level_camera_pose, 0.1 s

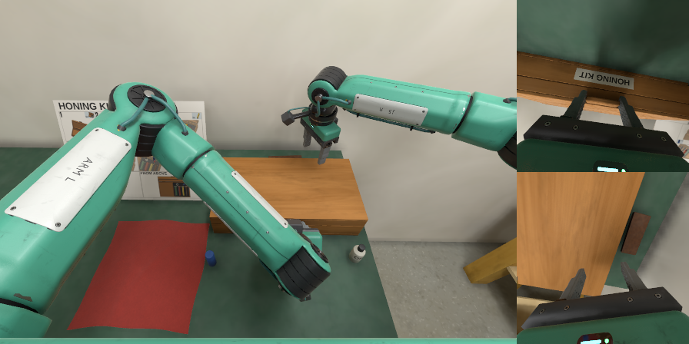R 162 489 511, 4 100 5, -42 -3 91, 68. L 77 553 301, 2 67 74, -100 0 2, 60. Base. Head 0 48. Camera 1435, 0 75 66, 100 0 0
R540622378504600505458497591068 L519638325502567574400500502060 B500500500 E500500

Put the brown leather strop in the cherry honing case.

R536626390502600502478498598068 L519639325501568574400500502055
